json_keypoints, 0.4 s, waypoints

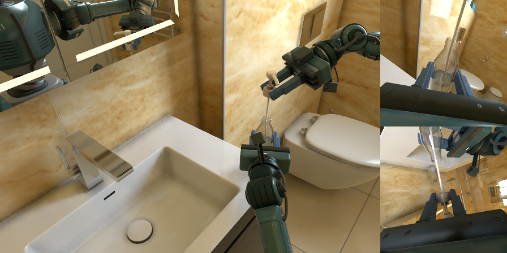R 513 -192 235, 45 79 -42, -87 49 0, 28. L 518 -196 94, 50 -86 -8, -87 -50 1, 45. Camera 242 359 583, 56 -57 -60, -74 -66 -6
{"right": {"points": [459.3, -286.9, 285.5, 534.0, -203.9, 235.3, 492.3, -180.2, 235.4]}, "left": {"points": [458.4, -92.5, 103.2, 490.3, -212.3, 94.1, 546.2, -179.9, 93.6]}}

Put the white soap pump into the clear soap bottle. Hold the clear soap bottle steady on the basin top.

{"right": {"points": [458.7, -286.5, 232.6, 521.1, -196.6, 182.4, 503.7, -186.7, 182.4]}, "left": {"points": [458.6, -92.6, 103.1, 494.8, -209.9, 94.1, 542.1, -182.5, 93.7]}}
